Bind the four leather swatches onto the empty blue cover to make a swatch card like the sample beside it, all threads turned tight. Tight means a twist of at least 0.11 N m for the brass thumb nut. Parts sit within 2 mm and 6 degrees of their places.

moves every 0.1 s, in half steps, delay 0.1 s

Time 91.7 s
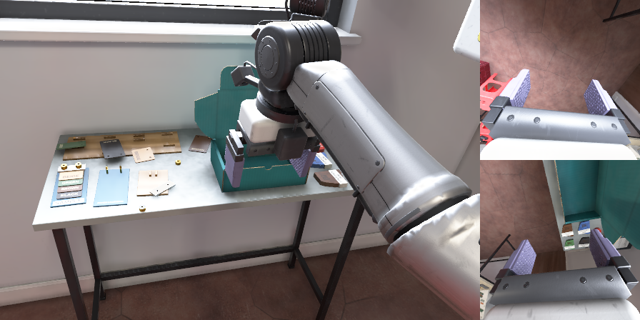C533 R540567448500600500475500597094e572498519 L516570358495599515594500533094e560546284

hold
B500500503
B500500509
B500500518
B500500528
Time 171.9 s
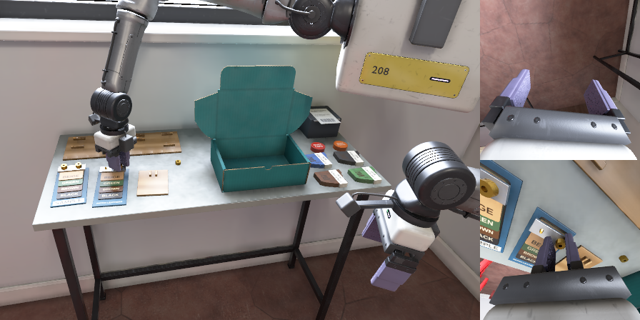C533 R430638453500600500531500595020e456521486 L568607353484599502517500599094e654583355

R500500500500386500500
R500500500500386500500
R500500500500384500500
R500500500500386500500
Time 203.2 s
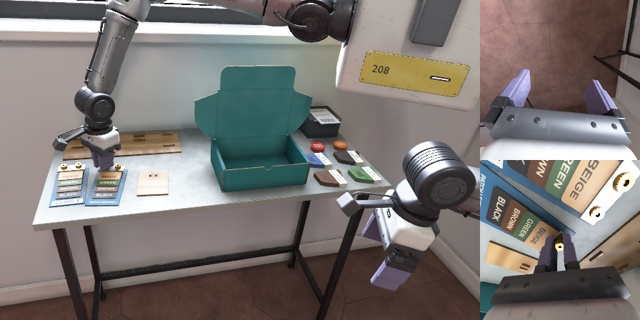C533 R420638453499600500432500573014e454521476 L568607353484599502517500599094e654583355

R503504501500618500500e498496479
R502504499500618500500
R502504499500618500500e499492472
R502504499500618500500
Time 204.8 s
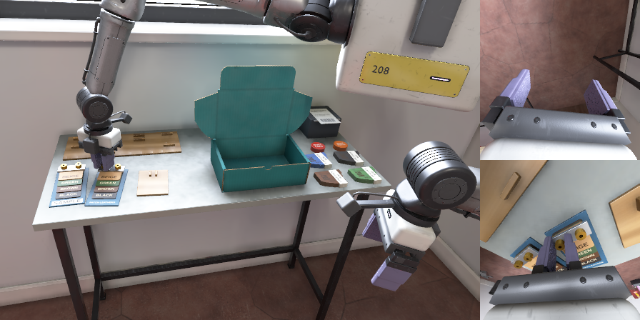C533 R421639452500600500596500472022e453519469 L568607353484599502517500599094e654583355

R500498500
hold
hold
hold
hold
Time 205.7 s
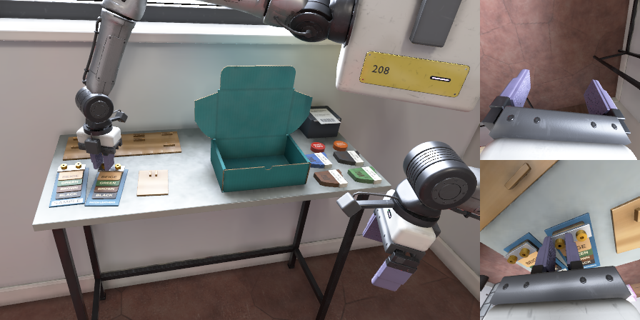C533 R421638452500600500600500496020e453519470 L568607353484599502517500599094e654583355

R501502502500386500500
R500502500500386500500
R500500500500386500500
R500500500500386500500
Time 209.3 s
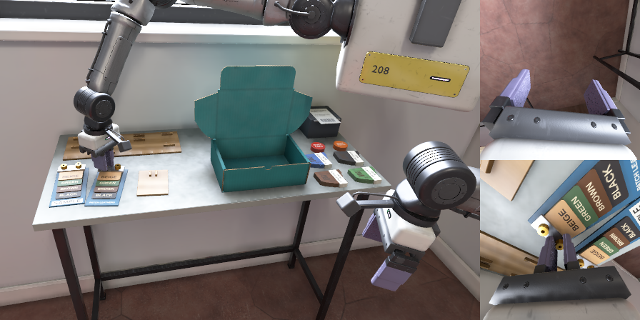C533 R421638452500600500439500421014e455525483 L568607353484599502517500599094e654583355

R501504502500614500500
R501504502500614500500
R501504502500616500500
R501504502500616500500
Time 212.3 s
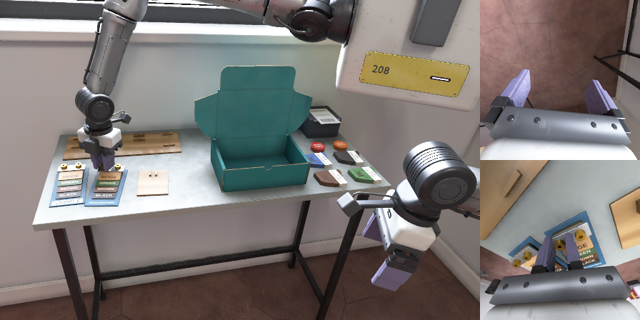C533 R421639452500600500597500475020e453520472 L568607353484599502517500599094e654583355

R497500499498454501500
R500500500500412500500
R500500500502390499500
R501500502500386500500
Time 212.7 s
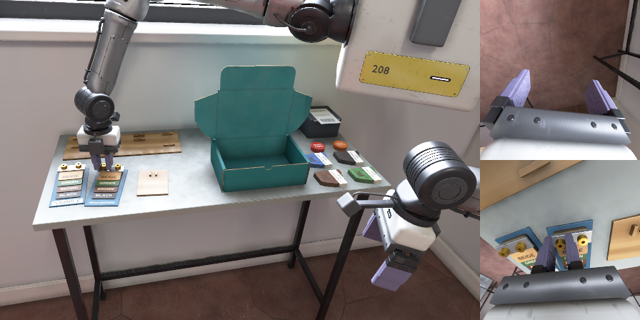C533 R420639452500600500596500529020e454521476 L568607353484599502517500599094e654583355

R500500500500386500500
R500500500500386500500
R500500500500386500500
R500500500500386500500
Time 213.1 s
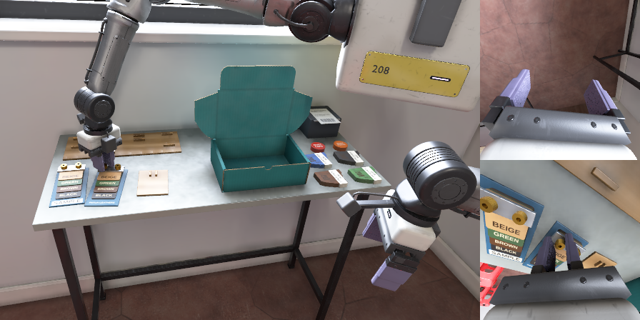C533 R420638452500600500551500586020e454523479 L568607353484599502517500599094e654583355

R500500500500386500500
R500500500500386500500
R500500500500386500500
R500502500500386500500
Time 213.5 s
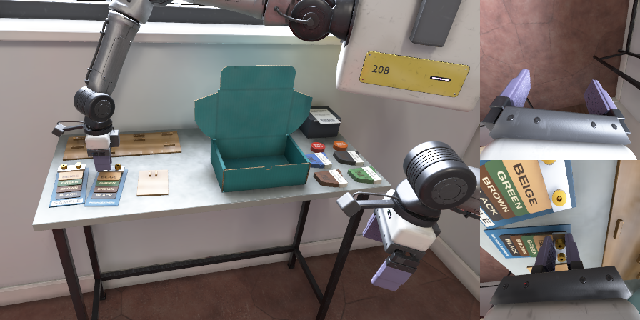C533 R420638452500600500460500592020e454524482 L568607353484599502517500599094e654583355

R500500500500386500500
R500500500500386500500
R500500500500386500500
R500500500500386500500
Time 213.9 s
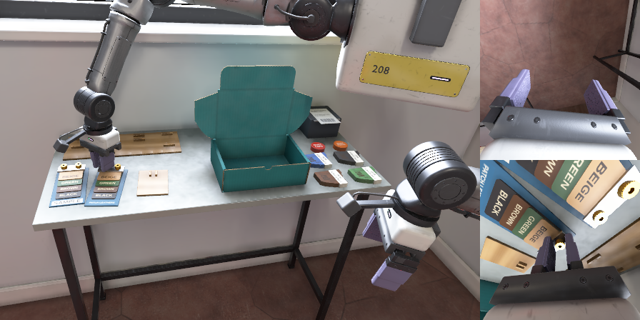C533 R421639452500600500409500540020e454524483 L568607353484599502517500599094e654583355

R500500500501386502500
R500500500501386502500
R500500500500386500500
R501500502500386500500
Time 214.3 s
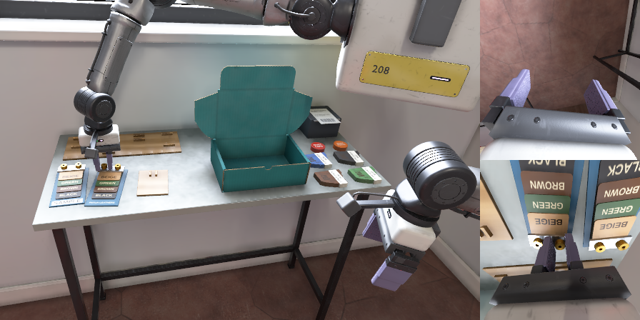C533 R421639452500600500414500449020e455525484 L568607353484599502517500599094e654583355

R500500500500386500500
R500500500500386500500
R500500500500386500500
R500500500500386500500
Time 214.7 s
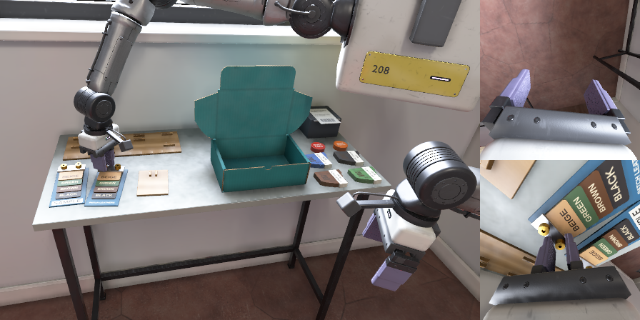C533 R421639452500600500471500404020e455525484 L568607353484599502517500599094e654583355

R500500500500386500500
R500500500500392500480
R500500500500432500500
hold
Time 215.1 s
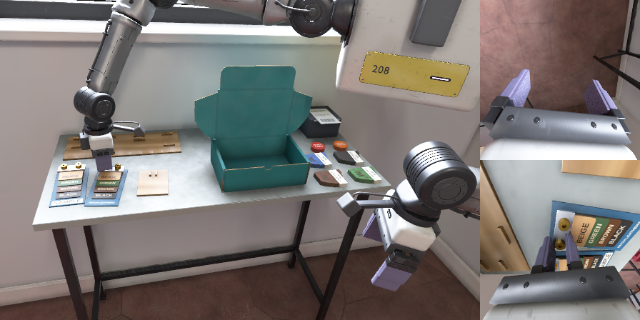C533 R421639452500600500550500413020e455526485 L568607353484599502517500599094e654583355

hold
hold
hold
R500500500500508500500
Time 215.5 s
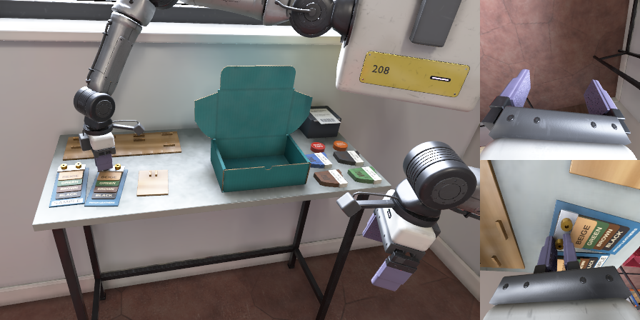C533 R421639452500600500551500414014e455526485 L568607353484599502517500599094e654583355

R500502500500546500500
R500506500500588500500
R500506500500610500500
R500506500500616500500
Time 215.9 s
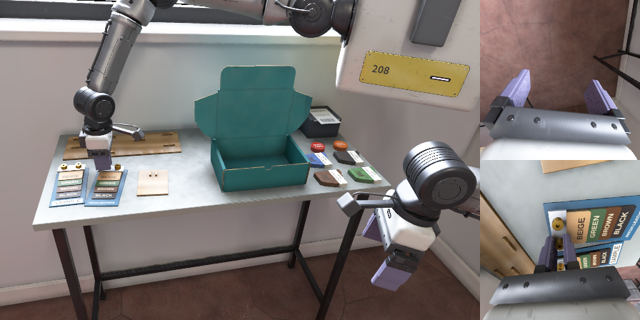C533 R420639452500600500499500400014e455526485 L568607353484599502517500599094e654583355

R501506502500616500500e499498492
R501506502500614500500
R501506502500614500500
R501506502500616500500
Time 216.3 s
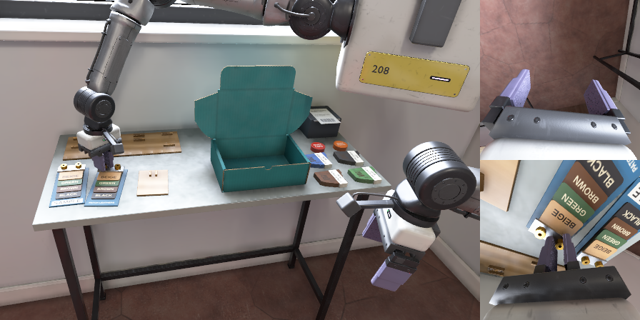C533 R420639452500600500425499434014e455525483 L568607353484599502517500599094e654583355

R501506502500616500500
R501504502500616500500
R501504502500616500500
R501504502499616498500
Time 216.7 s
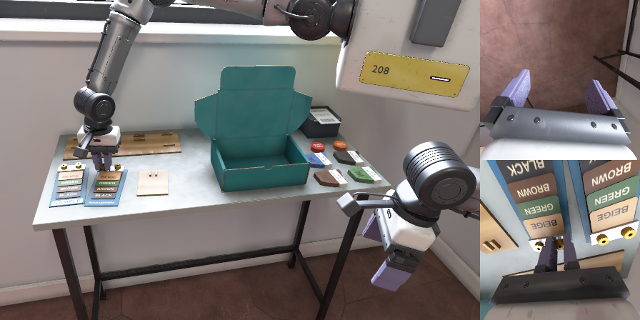C533 R420639452499600500400499502014e455524483 L568607353484599502517500599094e654583355

R503504501499614498500
R503504501500616500500
R503504501500616500500
R503504501500614500500
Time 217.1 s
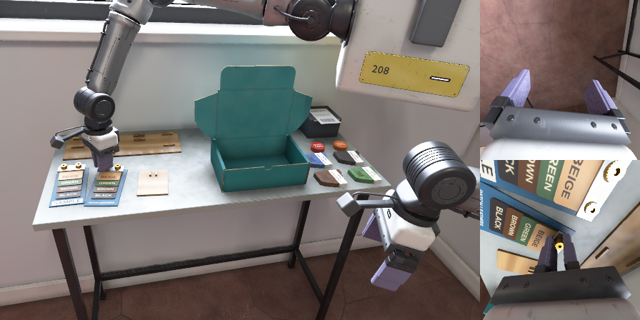C533 R420639452499600500435500576014e454524482 L568607353484599502517500599094e654583355

R503504501500616500500
R503504501499616498500
R503504501499616498500e497500488
R503504501500616500500
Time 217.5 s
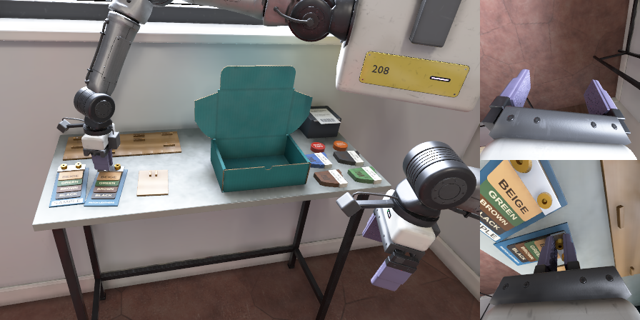C533 R420639452500600500514500599014e454524481 L568607353484599502517500599094e654583355

R503504501500616500500
R502504499500614500500
R502504499500614500500
R502504499500616500500
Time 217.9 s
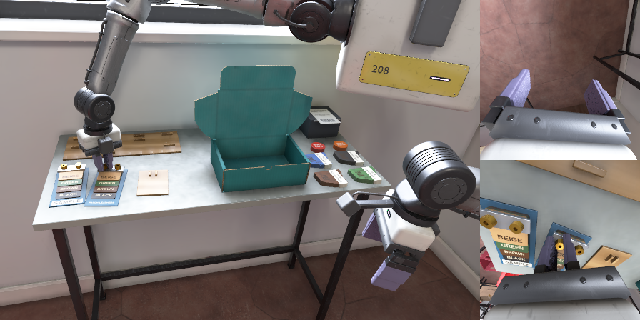C533 R420639452500600500583500556014e454523479 L568607353484599502517500599094e654583355

R502504499500616500500e497498484
R502504499500608500500
R502504499500570500500
R502504499500526500510
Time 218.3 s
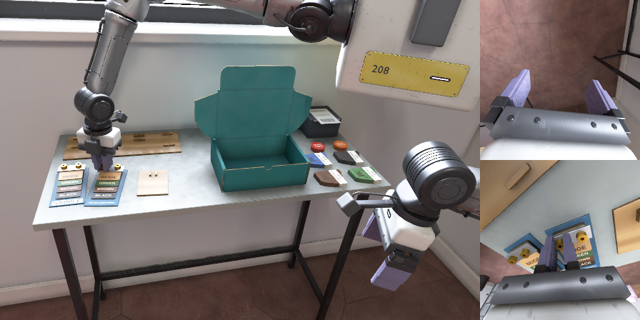C533 R420639452500600500597500477014e453521475 L568607353484599502517500599094e654583355

R500502500500504500506
R500500500
hold
hold
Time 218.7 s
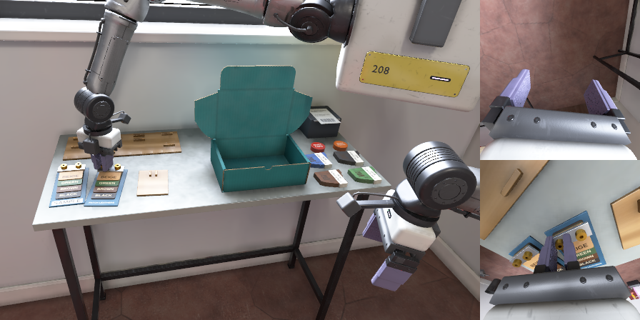C533 R420639452500600500597500476020e453521475 L568607353484599502517500599094e654583355

hold
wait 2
R500500500500454500500
R500500500500406500500
R502500499499388498500
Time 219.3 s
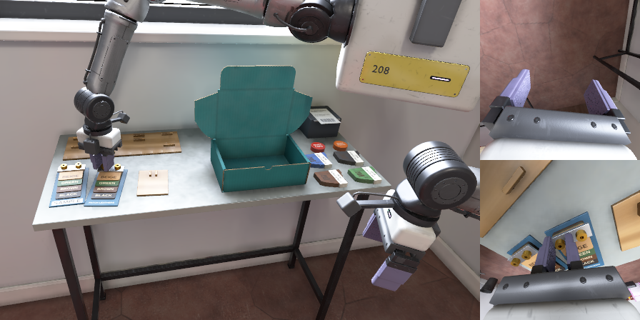C533 R420639452500600500599500488020e454522476 L568607353484599502517500599094e654583355

R503500501499388498500
R500500500500386500500
R500500500500386500500
R500500500500386500500
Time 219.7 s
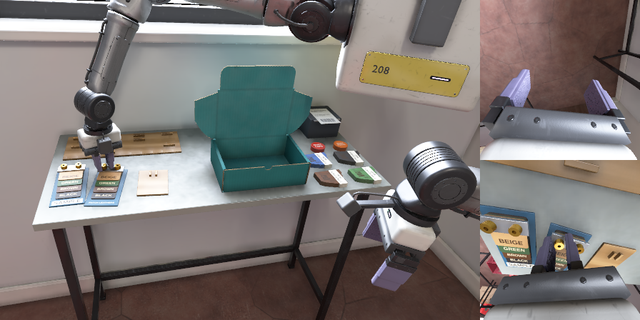C533 R421639452500600500568500573020e454523480 L568607353484599502517500599094e654583355

R500500500500386500500
R500500500500386500500
R500500500500386500500
R500502500500386500500
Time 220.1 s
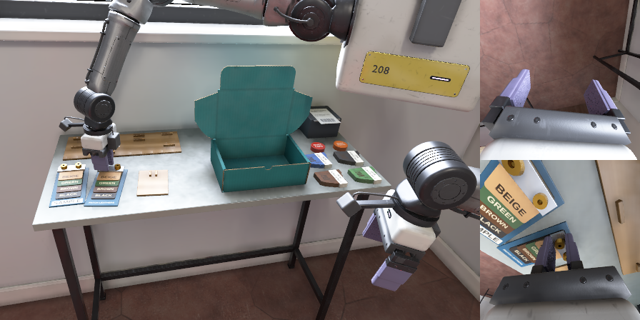C533 R420639452500600500490500600020e454524482 L568607353484599502517500599094e654583355

R500502500500386500500
R500500500500386500500
R500498500500386500500
R500500500500386500500
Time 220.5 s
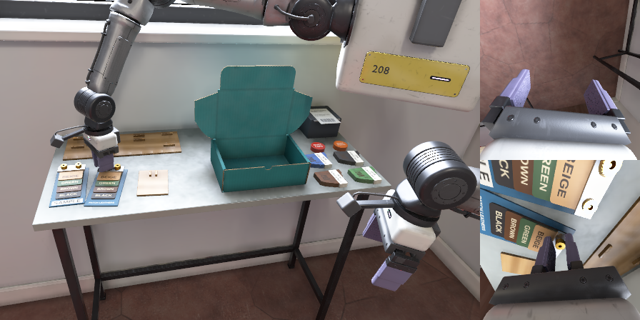C533 R421639452500600500426500567020e454525483 L568607353484599502517500599094e654583355

R500500500500386500500
R500500500500386500500
R500500500500386500500
R498500501500386500500
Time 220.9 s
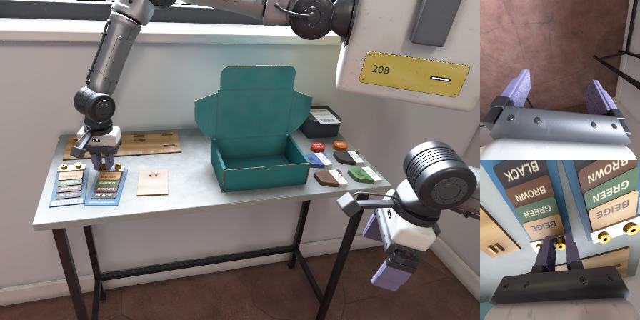C533 R421639452500600500402500478020e455525484 L568607353484599502517500599094e654583355

R500500500500386500500
R500500500501386502500
R500500500501386502500
R500500500500384500500
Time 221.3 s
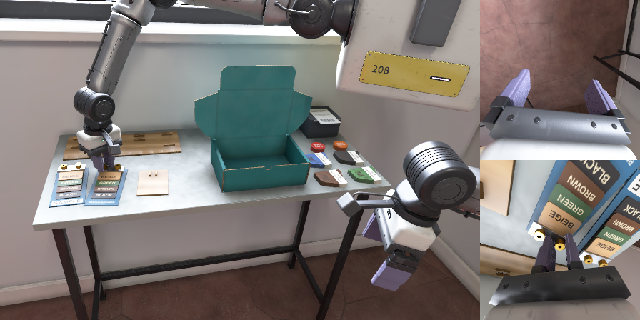C533 R421639452500600500451500413020e455525484 L568607353484599502517500599094e654583355

R500500500500386500500
R500500500500386500500
R500500500500392500480
R500500500500432500500
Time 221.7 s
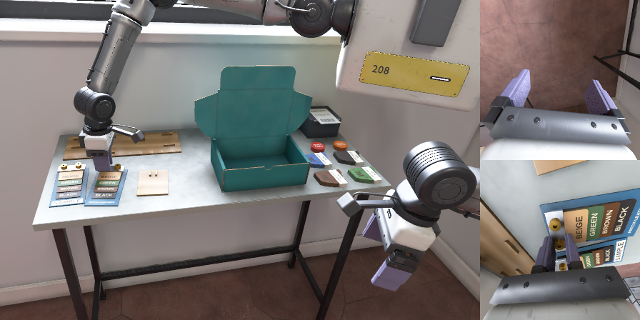C533 R420639452500600500523500403020e455526485 L568607353484599502517500599094e654583355

hold
R500500500500496500500
R500500500
hold
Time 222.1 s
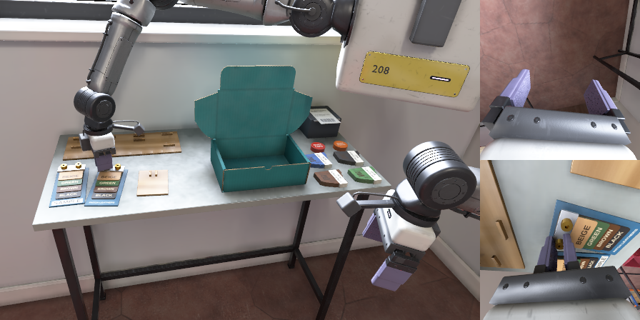C533 R420639452500600500551500414015e455526485 L568607353484599502517500599094e654583355

R500500500500508500500
R500502500500548500500
R500506500500590500500
R500506500500610500500
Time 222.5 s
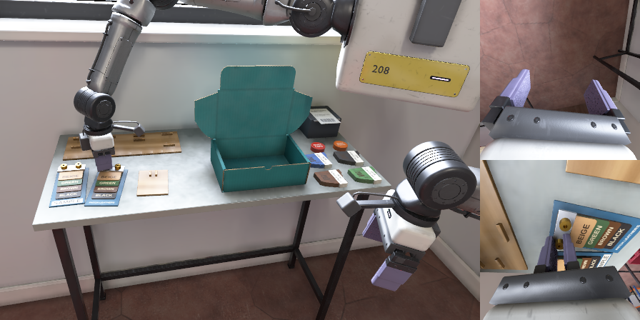C533 R420639452500600500530500405014e455526485 L568607353484599502517500599094e654583355

R500506500500614500500
R500506500500616500500
R500506500500616500500
R500506500500616500500
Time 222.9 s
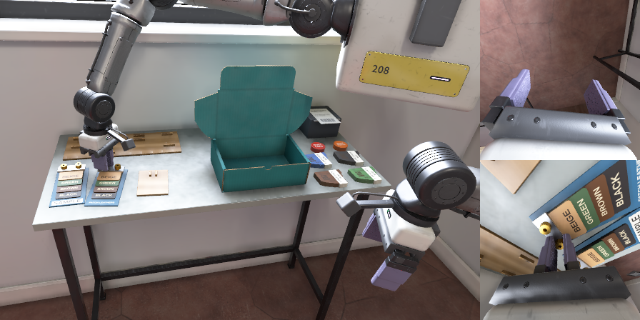C533 R420639452500600500459500409014e455526485 L568607353484599502517500599094e654583355

R502506499500616500500e498500490
R502506499500616500500
R502506499500614500500
R502506499500616500500
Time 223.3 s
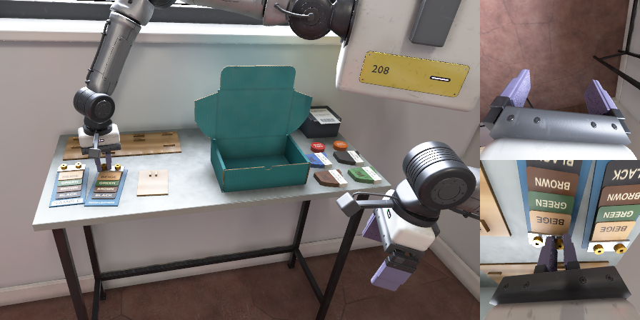C533 R420639452500600500402500481014e455525483 L568607353484599502517500599094e654583355

R500504500500616500500
R502504499500616500500
R502504499500614500500
R502504499500616500500
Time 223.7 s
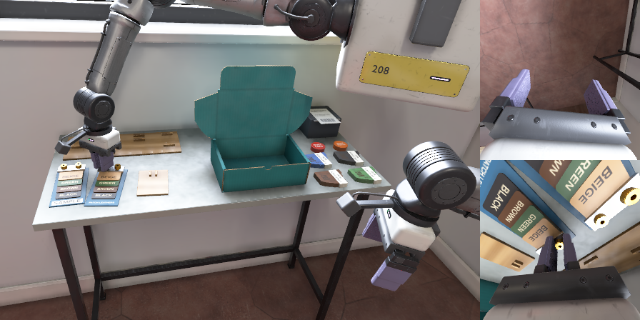C533 R420639452500600500415500552014e454525482 L568607353484599502517500599094e654583355

R500504500500616500500
R500504500500616500500
R500504500500614500500
R502504499500616500500
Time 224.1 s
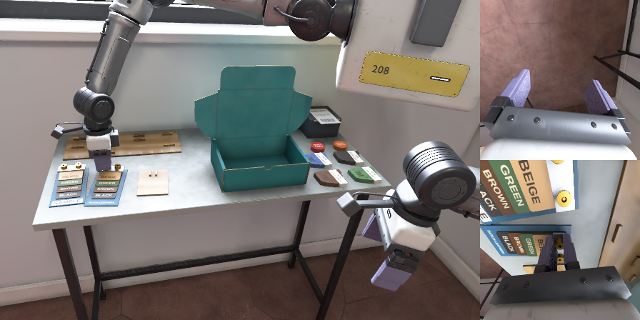C533 R420639452500600500482500598014e454524482 L568607353484599502517500599094e654583355

R502504499501616502500
R502504499500614500500
R500504500500614500500e498500490
R500504500500616500500
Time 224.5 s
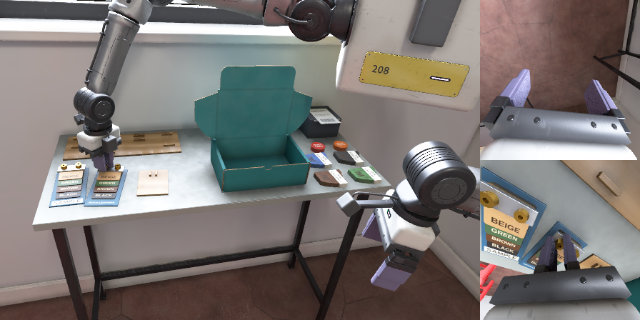C533 R420639452500600500570500572014e454524480 L568607353484599502517500599094e654583355

R500504500500616500500
R502504499500616500500
R502504499500608500500
R502504499500568500500e498496486
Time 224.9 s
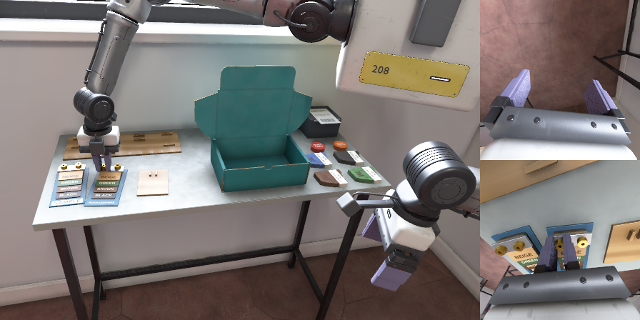C533 R420639452500600500600500505014e454523479 L568607353484599502517500599094e654583355

R502504499500526500510
R502502499500506500506
R502500499
hold
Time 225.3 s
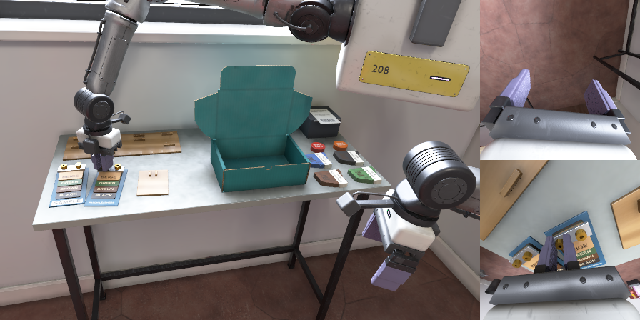C533 R420639452500600500597500475014e454522477 L568607353484599502517500599094e654583355

R500500500
hold
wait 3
R500498500
R500498500500492500500
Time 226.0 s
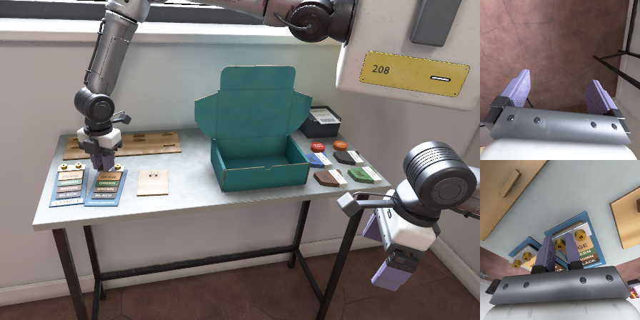C533 R421639452500600500597500475020e454522476 L568607353484599502517500599094e654583355

R498498501500452500500
R500500500500408500500
R500500500500388500500
R500500500500384500500
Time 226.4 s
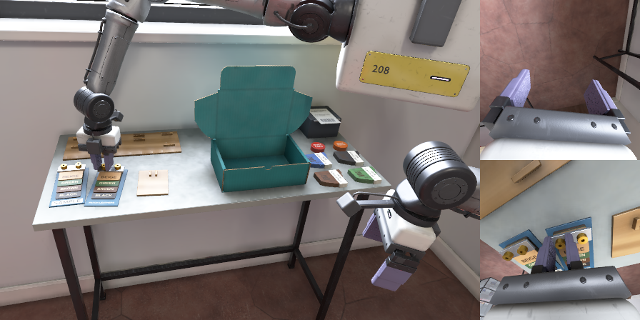C533 R420639452500600500598500520020e454523479 L568607353484599502517500599094e654583355

R500500500500384500500
R500500500500384500500
R500500500500384500500
R500500500500386500500
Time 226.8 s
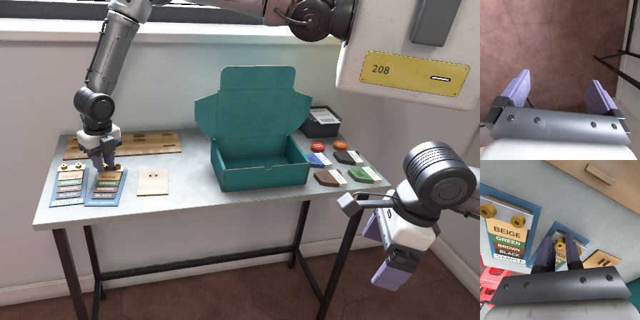C533 R420638452500600500558500581020e454523480 L568607353484599502517500599094e654583355

R500500500500384500500
R500502500500384500500
R500502500500384500500
R500500500500384500500
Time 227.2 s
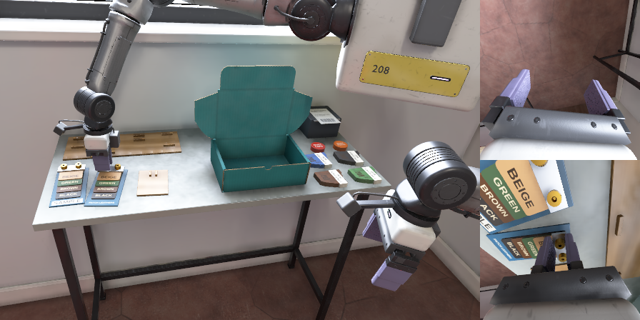C533 R420639452500600500467500594020e454524482 L568607353484599502517500599094e654583355

R500498500500384500500
R500500500500384500500
R500500500500384500500
R500500500500384500500
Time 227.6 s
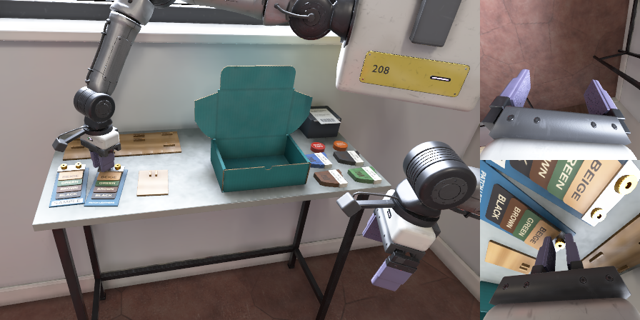C533 R420639452500600500411500546020e455525483 L568607353484599502517500599094e654583355

R500500500500384500500
R501500502500384500500
R500500500500384500500
R500500500501384502500
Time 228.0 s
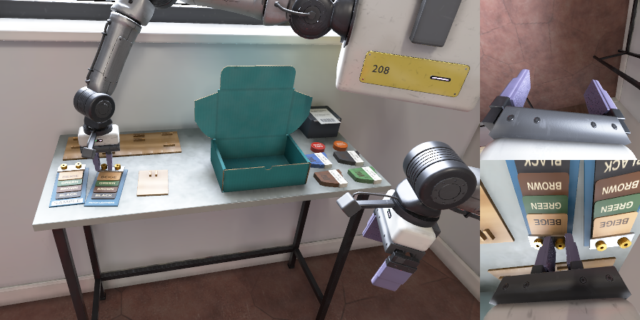C533 R421639452500600500407500463020e455525484 L568607353484599502517500599094e654583355

R500500500501384502500
R500500500500394500480
R500500500500432500500
R500500500500474500500
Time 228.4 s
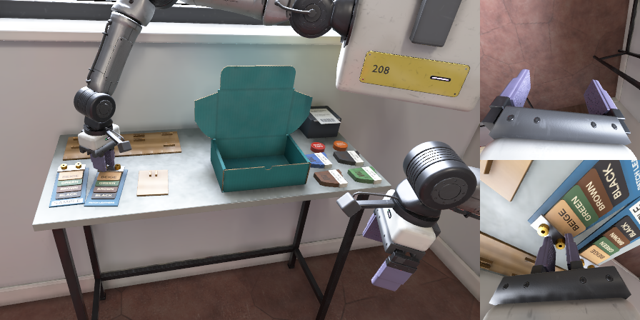C533 R421639452500600500471500404020e455525485 L568607353484599502517500599094e654583355

hold
hold
hold
R500502500500508500500
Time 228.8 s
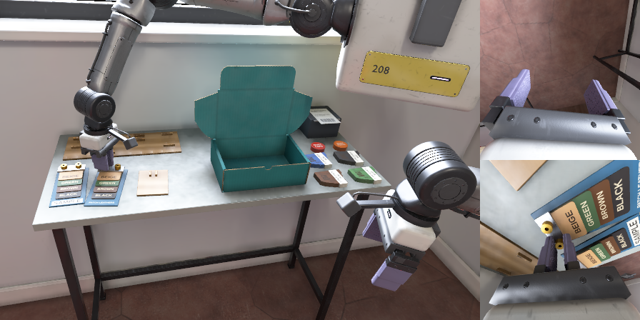C533 R421639452500600500476500403015e455525485 L568607353484599502517500599094e654583355

R500506500500546500500
R500510500500586500500
R500512500500608500500
R500512500500612500500
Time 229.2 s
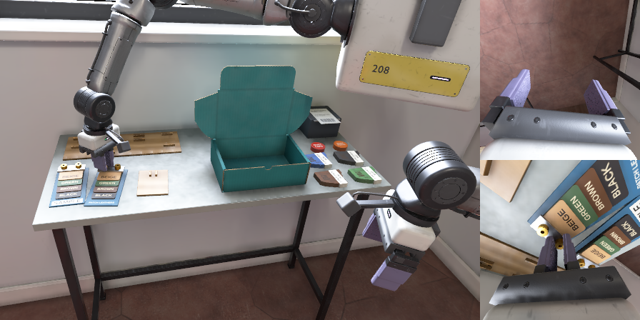C533 R420639452500600500447500415014e455526484 L568607353484599502517500599094e654583355

R500510500500612500500
R500510500500612500500
R500508500500614500500
R502508499500612500500
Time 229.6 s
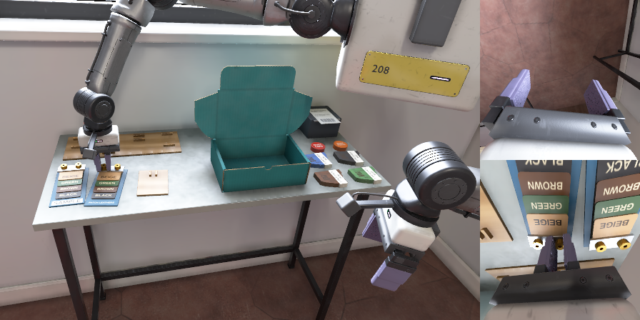C533 R420639452500600500400500491014e455526484 L568607353484599502517500599094e654583355

R502508499500612500500
R502508499500614500500
R502508499500614500500
R502508499500612500500
